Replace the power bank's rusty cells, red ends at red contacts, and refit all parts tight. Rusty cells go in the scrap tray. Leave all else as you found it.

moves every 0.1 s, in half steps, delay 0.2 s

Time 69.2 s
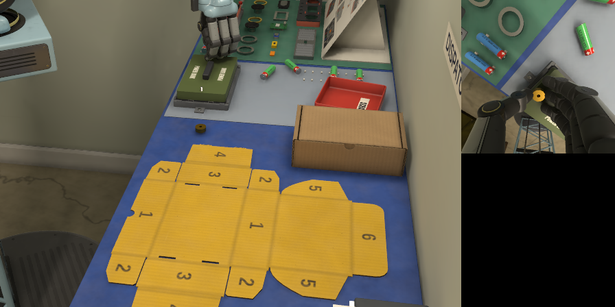C534 R487681641500600499567500426020t500478676i530517677m500521678r470517677e427513627

R502498498500384500500i500501500m500495499r500501500
R502500498500382500500
R502500500500382500500
R502500498500384500500t500507498
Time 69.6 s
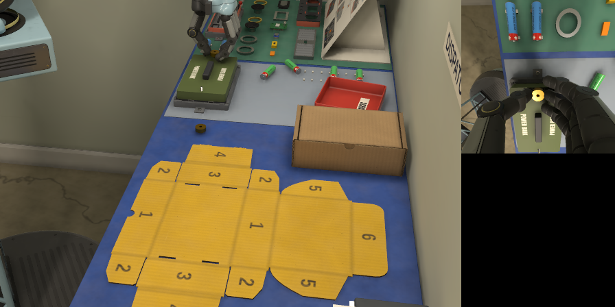C534 R487681641500600499600500498020t500477676i530518677m500521678r470518677e433512618

R502500498500384500500t500508497i500499500m500495498r500499500
R502500500500382500500t500509497
R502500500500382500500
R502500500500384500500
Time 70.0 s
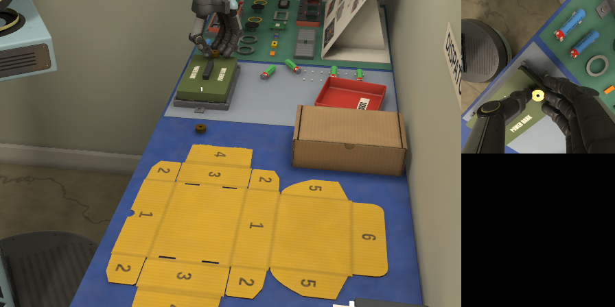C534 R486681641500600499570500572020t500477676i530517677m500520678r470518677e439511608

R502500500500384500500
R502500500500382502500t500507498
R502500500500382502500
R502500500500384500500t500506498r500501500
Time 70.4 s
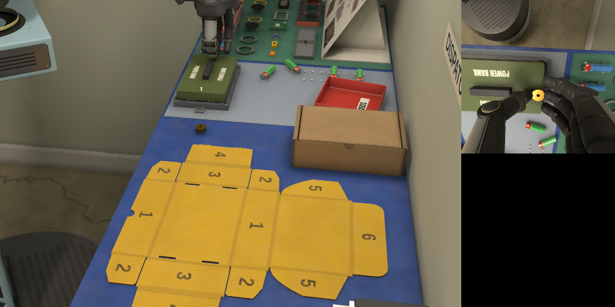C534 R486681640500600500496500600020t500478676i530517677m500521678r470518677e445512598

R502498502500384500500t500505498i500501500
R502500502500382500500
R502500502500382500500
R500500500500386500500
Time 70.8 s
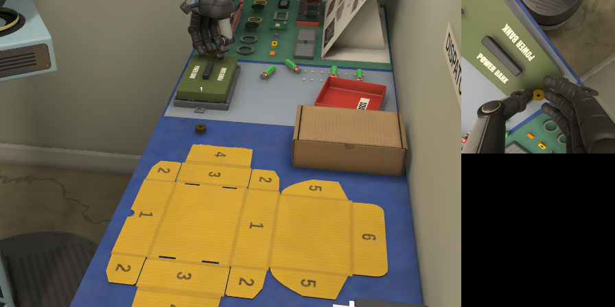C534 R487681641500600500425500566020t500478676i530517677m500522678r470518677e452514588

R500500500500388500500t500506498i500499500m500493498r500499500
R498502500500392500500t500507498m500492498
R500500500500392500500
R498500500500394500500i500499500m500491498r500499500
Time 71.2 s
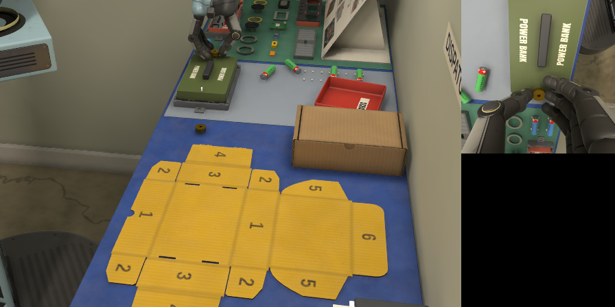C534 R487681641500600500400500494020t500479675i530517677m500522679r470518677e458518578

R500500500500394500500t500505498m500492498
R498500500500396500500t500503499i500501500m500493498r500501500
R500500498498396500500t500502499
R500498498498416500500t500501500r500502501
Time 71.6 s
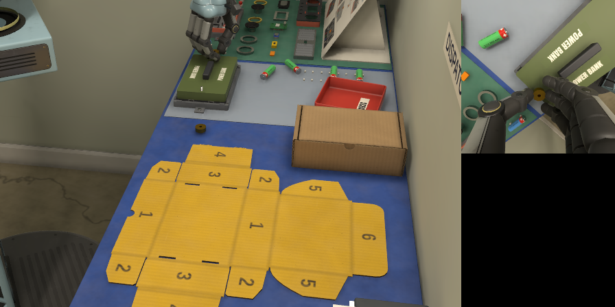C534 R486681641500600500430500428020t500480675i530517677m500522679r470517677e464524568

R500494500500454500500
R498490500t500505499m500493498r500500501
R500488500r500499500
R500490500
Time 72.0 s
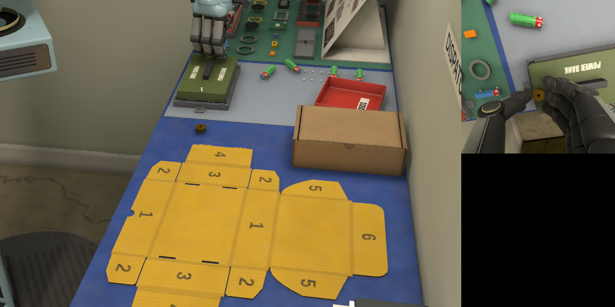C534 R486680641500600500463500407020t500478676i530518677m500522679r470519678e467527564

R500494500t500503499m500494498
Rt500502500i500501501r500501500
Rt500501500m500495499
hold
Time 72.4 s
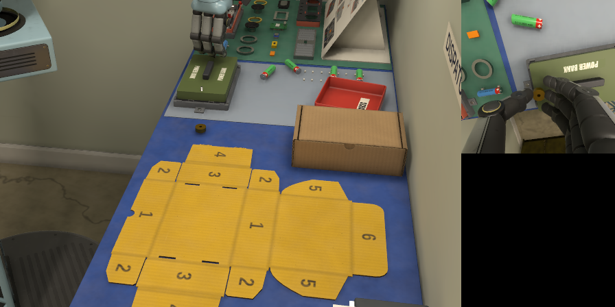C534 R486679641500600500462500407020t500478676i530518677m500522679r470519678e466526563

Rt500501499i500501500r500501500
Rr500501500
Rm500496498
hold
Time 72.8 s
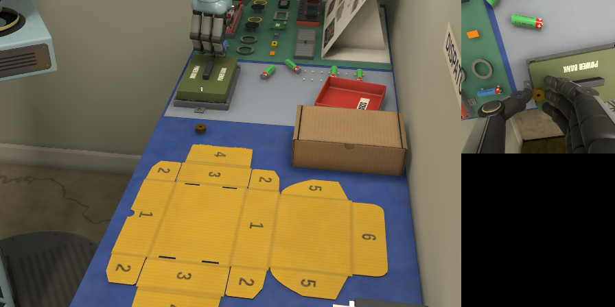C534 R486679641500600500462500407021t500477676i530519678m500521679r470520678e466526563

Rt500504499i500499500m500496498
Rt500506498i500498499m500495498r500498499
Rt500508497i500497499m500494498r500497499
Rm500493498
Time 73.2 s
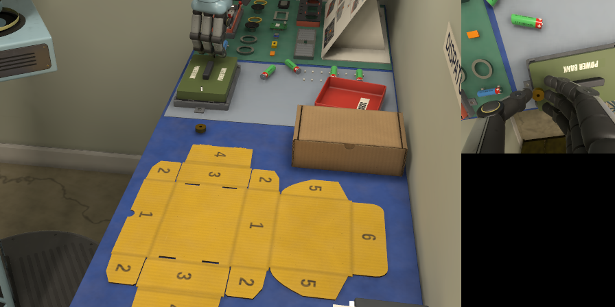C534 R486679641500600500462500407020t500477676i530519678m500521678r470520678e466526563

R500492498t500506498
R502474498500502500500m500492498
R508466492500514500500
R517474481500538500500
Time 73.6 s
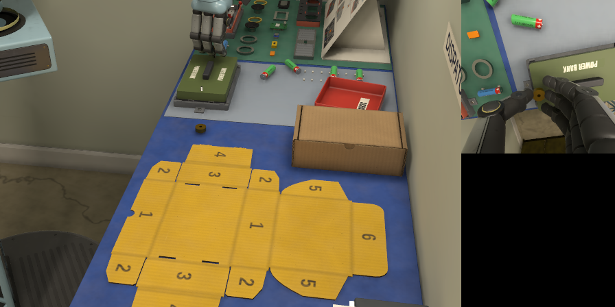C534 R487677641500600500462500408020t500479675i530517677m500522679r470518677e465525562

R531488467500564500500
R542496454500588500500t500504499
R548498446500602500500r500501500
R552500444500608500500i500501500
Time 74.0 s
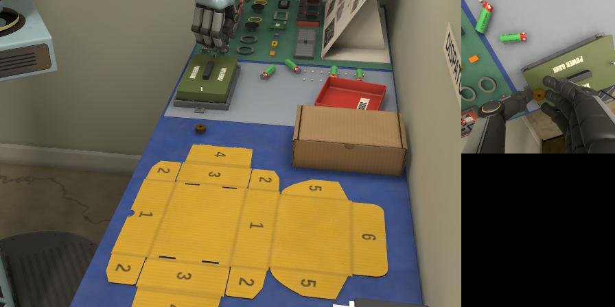C534 R492673635500600500429500429020t500479675i530517677m500522679r470518677e461520561

R552498444500608500500t500504499m500493498
R552498444500608500500
R550498444500608498500
R552500442500608498500t500504499
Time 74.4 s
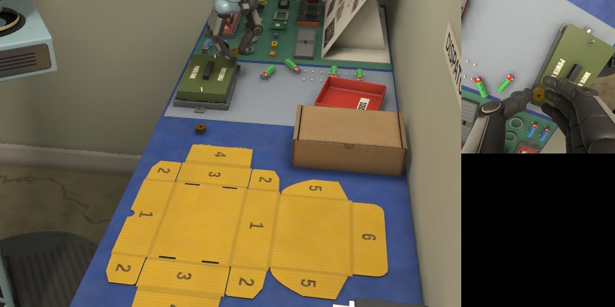C534 R502673624499600500400499497020t500479675i530517677m500522679r470518677e457516562

R550500444500608500500
R552500444500608500500
R548508446500602500500
R542524452498592498500
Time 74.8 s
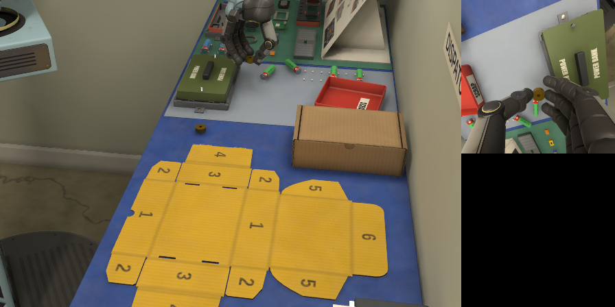C534 R512673612499600500425499566020t500479676i530518677m500522679r470518677e456515565

R531544465498568500500
R519558481500538500500
R506564492500516500500
R502560498500504498500t500503499
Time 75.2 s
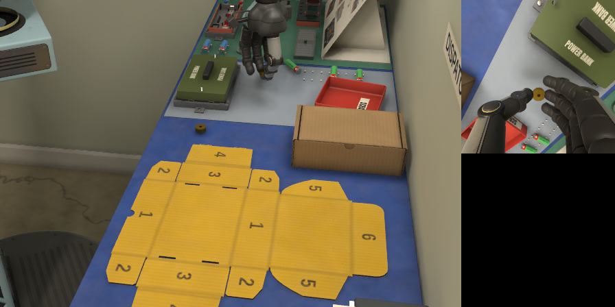C534 R519681605499600500466500594020t500479676i530518677m500522679r470518677e460519568

R500550502
R500536500
R500518498
R498506500
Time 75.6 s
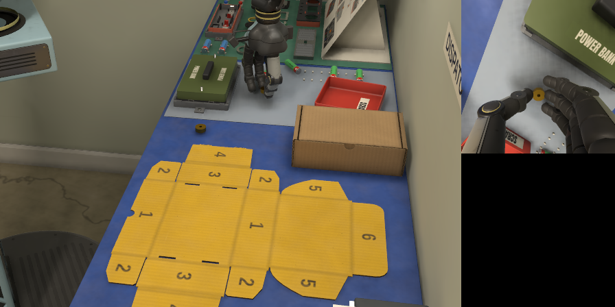C534 R519692604500600500468500595020t500478676i530518677m500522679r470518677e465525571

hold
Rt500504499
Rt500505498
Rt500504499m500495498
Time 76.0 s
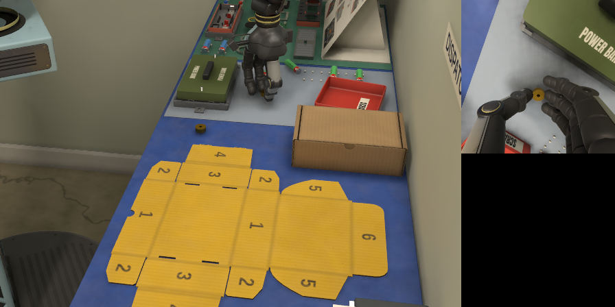C534 R519692605500600500468500595020t500478676i530518677m500521679r470518677e465525571

Rt500502499m500498499
Rt500499500m500501500
Ri500501500r500501500
R500498500t500499500i500502500m500501500r500502500
R500478500t500499500m500502500
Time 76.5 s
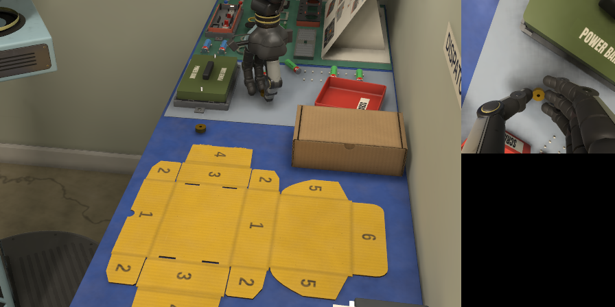C534 R519692604500600500468500595022t500477676i530518677m500522678r470519677e465525571

R500452500500502500500t500497500i500503500m500503500r500503500
R492424502500516500500t500493500i500507500m500506500r500507500
R480414507500534500500t500490500i500511501m500508500r500511501
R463430514500562500500t500489500i500513501m500510500r500513501
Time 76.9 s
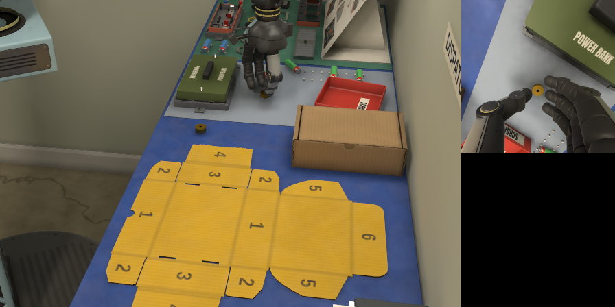C534 R519684605500600500471500596027t500474676i530521677m500525678r470522677e461520570

R449454520500586500500t500488500i500514501m500511500r500513501
R439480523500598502500t500488500i500513501m500511500r500513501
R439492523500602502500t500487500i500513500m500512500r500513500
R439498521500602502500t500487500i500512500m500512500r500513500
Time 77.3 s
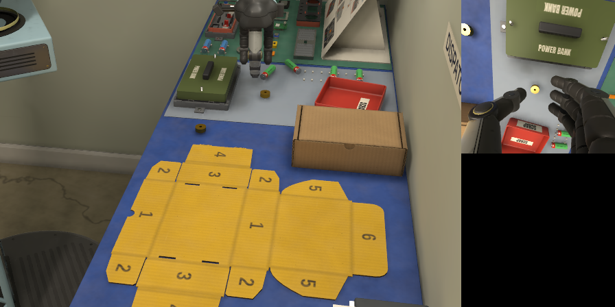C534 R509674608500600500523500597052t500462676i530537678m500537679r470537678e449510578

R439500523500602500500t500487500i500512500m500512500r500512500
R439500523500602500500t500487500i500512500m500512500r500512500
R439500523500604500500t500487500i500512500m500512500r500512500
R441500521500602502500t500487500i500512500m500512500r500512500
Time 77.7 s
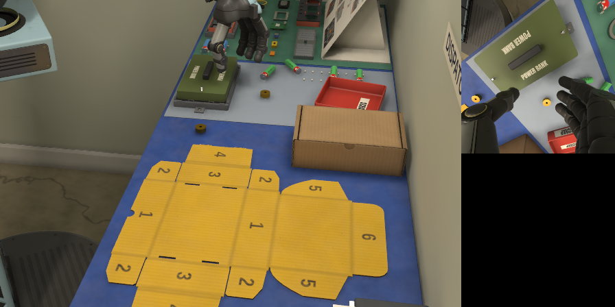C534 R497673612500600500581500558080t500447676i530551678m500551679r470552678e440505590

R443500520500596502500t500488500i500512500m500512500r500512500
R455506516500576500500t500488500i500512500m500512500r500512500
R468510511500552500500t500487500i500512500m500511500r500512500
R484508505500526500500t500487499i500512499m500511499r500511499
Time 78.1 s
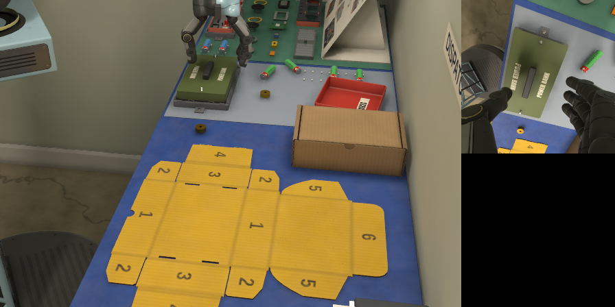C534 R486674616500600500600500497109t500433676i530565679m500566679r470566679e432503600

Rt500487499i500511499m500511499r500511499
Rt500488500i500511500m500512500r500511500
Rt500487500i500512500m500510500r500512500
Rt500491501i500507501m500507501r500507501
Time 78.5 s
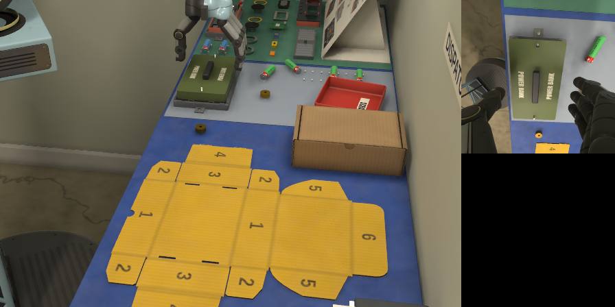C534 R484675617500600500599500485137t500419676i530580678m500580678r470580678e431503602

Ri500505500m500506500r500505500
Rt500498501i500507498r500507498
Rt500498500i500519492r500516492
Ri500525487m500501500r500523488
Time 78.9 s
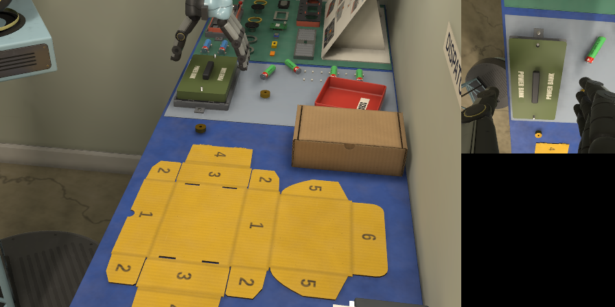C534 R484675617500600500599500485152t500410677i530589678m500589678r470590678e431503602

Rt500498499i500521488m500501500r500529482
Ri500519487
Ri500514489r500514490
hold
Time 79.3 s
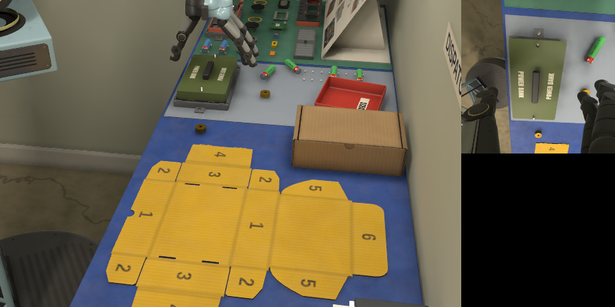C534 R484675617500600500599500485152t500408676i530615664m500591678r470619662e431503602

hold
hold
hold
hold
R500518500
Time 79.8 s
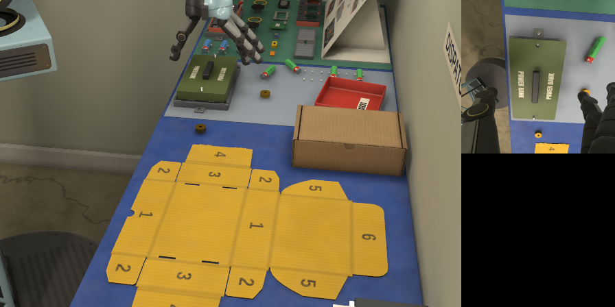C534 R484675617500600500599500485152t500408676i530624657m500591678r470625657e431503602

R498536498
R498546498
R498542498
R498536500
R500530500
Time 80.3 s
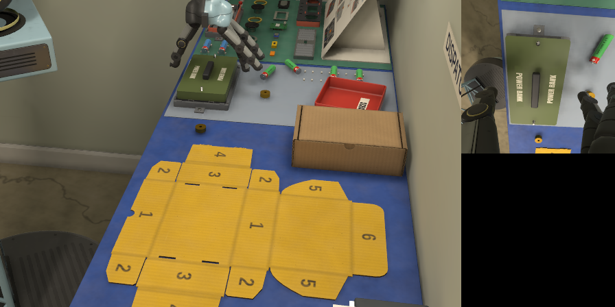C534 R484681617500600500599500485152t500408676i530624657m500591678r470625657e437508604

R500518500
hold
hold
R500500500
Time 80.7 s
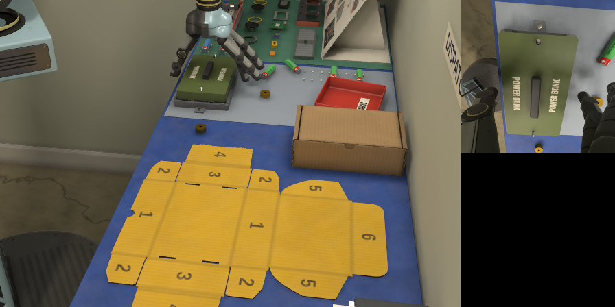C534 R484686617500600500599500485152t500408676i530624657m500591678r470625657e440510605

hold
Rt500504500m500496500
Rt500507500m500493500
Rt500510500m500490500
Rt500510500m500490500
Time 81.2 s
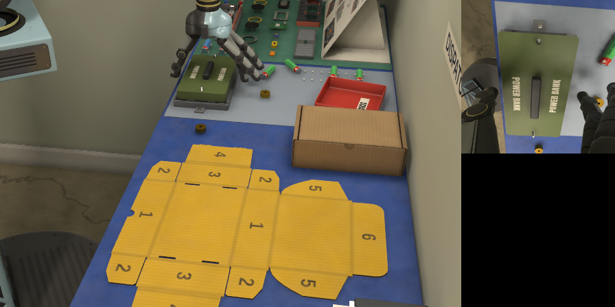C534 R484687617500600500599500485152t500411676i530624657m500586679r470625657e440510605

Rt500510500m500490500
Rt500508499m500490499
Rt500507499m500490499
Rt500506499m500490499
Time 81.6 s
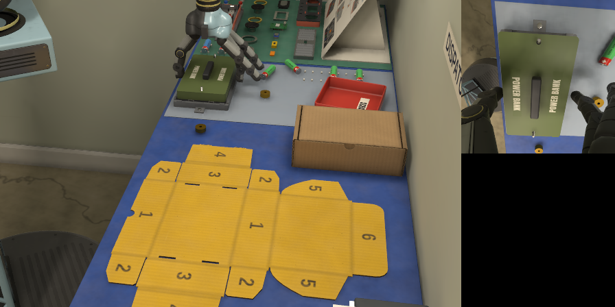C534 R484687617500600500599500485127t500423676i530624657m500573679r470625657e440510605

Rt500495500m500497500
Rt500499501i500499502m500496501r500498501
Rt500506503i500496504m500487502r500494505
Rt500518502i500493506m500474500r500493506
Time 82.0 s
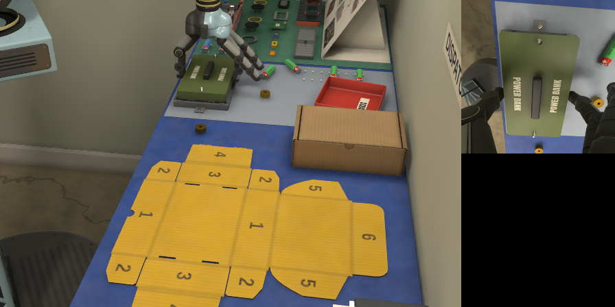C534 R484687617500600500599500485122t500422676i530624657m500567678r470624657e440510605

Rt500518502i500493506r500492506
Ri500492506r500492506
Rt500516501i500492506m500476499r500492506
Ri500492506r500492505
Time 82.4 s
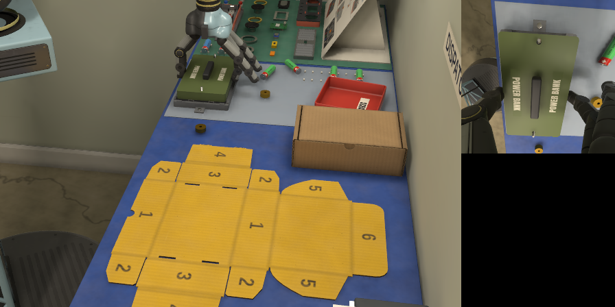C534 R484686617500600500599500485116t500425677i530617663m500564679r470615664e440510605

R500492500i500492505r500492505
R500480500i500492505r500492505
R500464500i500492505r500492505
R500456498i500492505r500492505
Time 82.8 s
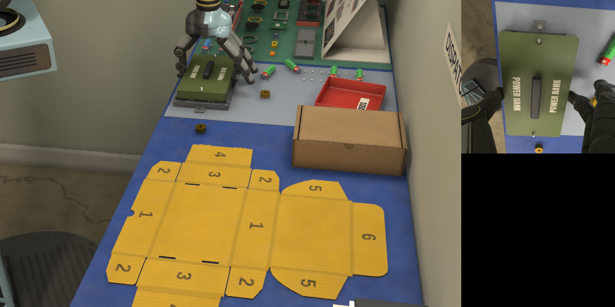C534 R484685617500600500599500485116t500425676i530607670m500564678r470606670e439509605

R500454496
R500458492
R503468474
R504484444
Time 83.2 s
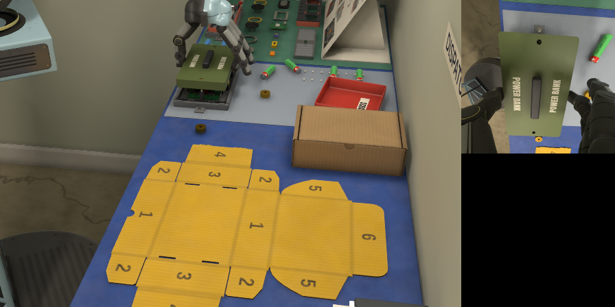C534 R484676616500600500599500485116t500425676i530600675m500564678r470598675e432504602

R508496408
R509500380
R508500366
R508500360
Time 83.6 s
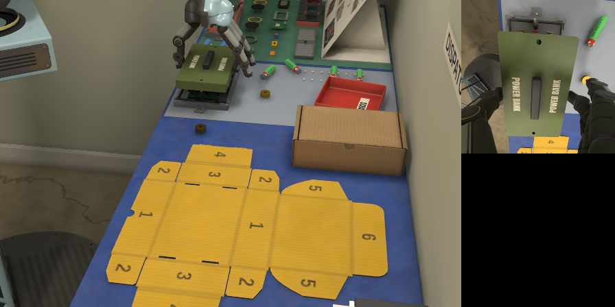C534 R485674600500600500599500485116t500425676i530599675m500564678r470598675e433501592

R508500360
R510500359
R508500362
R508500362
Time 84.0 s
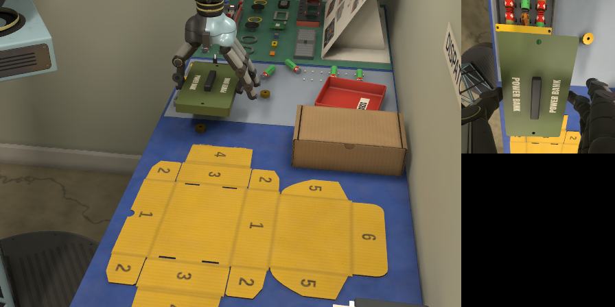C534 R487674572500600501599500485116t500425676i530599675m500564678r470598675e437500575

R508498362
R510498359
R510498359
R508500360
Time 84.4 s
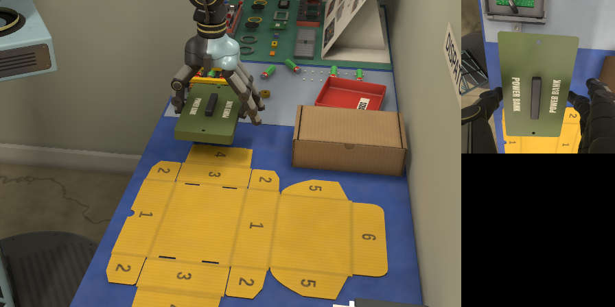C534 R488674544500600501599500486116t500425676i530599675m500564678r470598675e439501558

R507504372
R505510392
R505524422
R504546454
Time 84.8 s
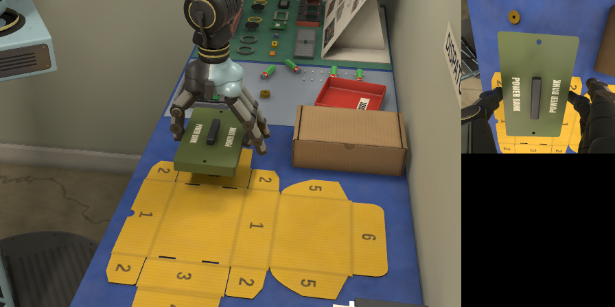C534 R490675519500600501599500485116t500425676i530599675m500564678r470598675e440504543

R501562480
R502564496
R500552500
R500536500
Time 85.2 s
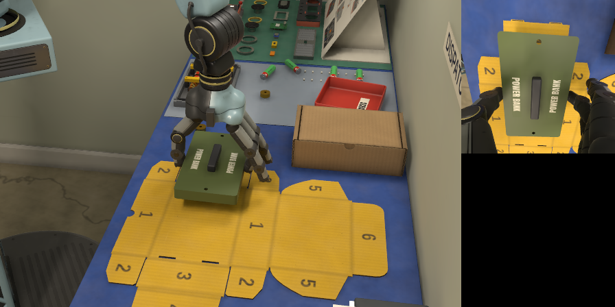C534 R490686512499600501599501485116t500425676i530599675m500564678r470598675e447512536

R500520500
hold
hold
hold
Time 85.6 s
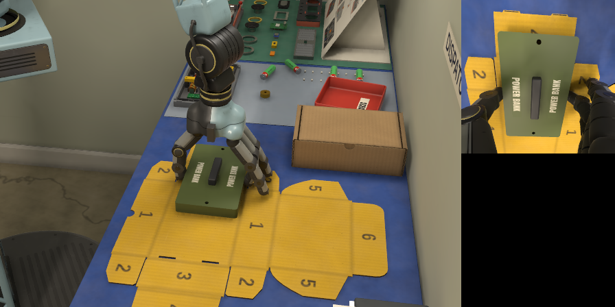C534 R490691512500600500599500485116t500424676i530599675m500564678r470598675e451515534

hold
R500500500
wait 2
R498500500t500508501m500488500
Rt500501500m500500501
Rt500499500m500501500
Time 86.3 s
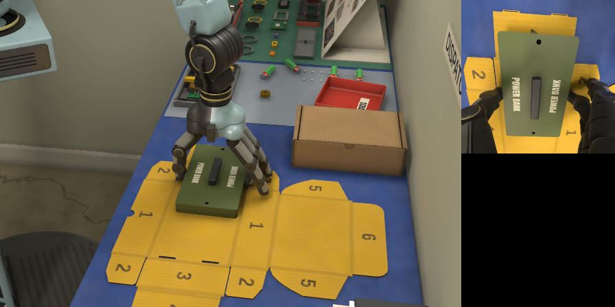C534 R490691512500600500599500485116t500424676i530599675m500564678r470598675e451515534

hold
Rt500499500m500499500
Rt500499500m500500501
Rt500496501m500503500
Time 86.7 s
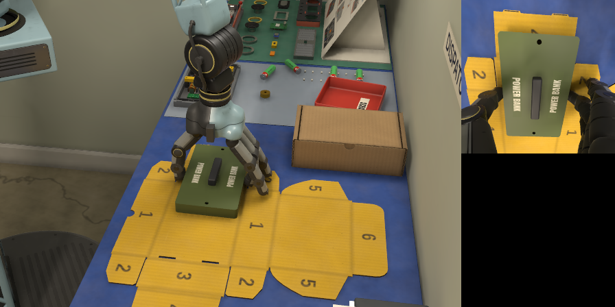C534 R490691512500600500599500485120t500423675i530599675m500566678r470598675e451515534

Rt500495501m500504500
Rt500497501i500505497r500505497
Ri500514491m500506500r500515491
R498500500i500515491m500507500r500520487
R496500502i500515490r500519487
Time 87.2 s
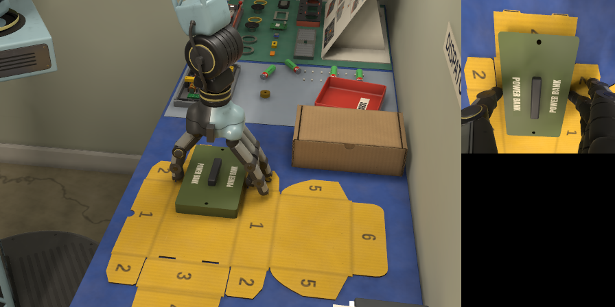C534 R490691512500600500599500485129t500418676i530604672m500571678r470603673e451515534

R494486502t500501500i500513490r500513490
R496462502r500507494
R499442512t500502500r500503497
R497434530t500503500i500505496r500503497
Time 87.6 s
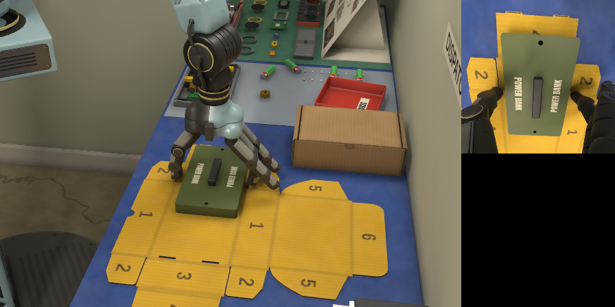C534 R489688513500600500599500485134t500419676i530620661m500576679r470622660e448513535

R495444560r500505496
R494464592
R493486616i500502498
R494496630r500501499
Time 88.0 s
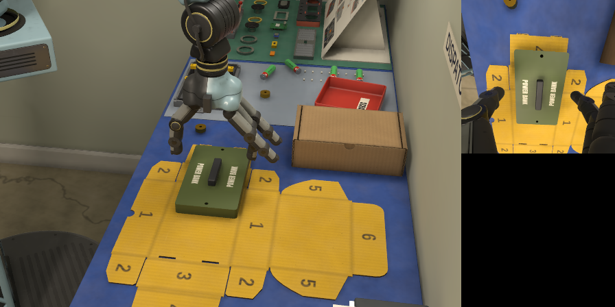C534 R488677523500600500599500485131t500421676i530624658m500576679r470624658e441504545

R490500635
R490500637t500500499
R490500637
R492500636
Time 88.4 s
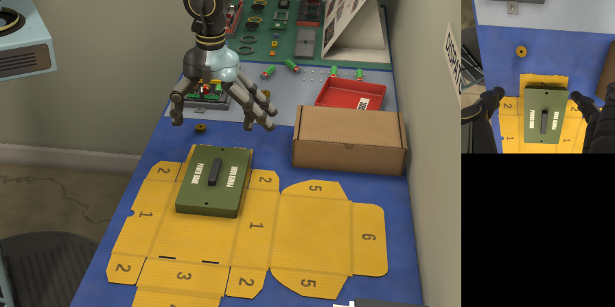C534 R487677549500600500599500485131t500422676i530625657m500576679r470625657e440502562

R490500637
R490500637
R492500636
R492500634
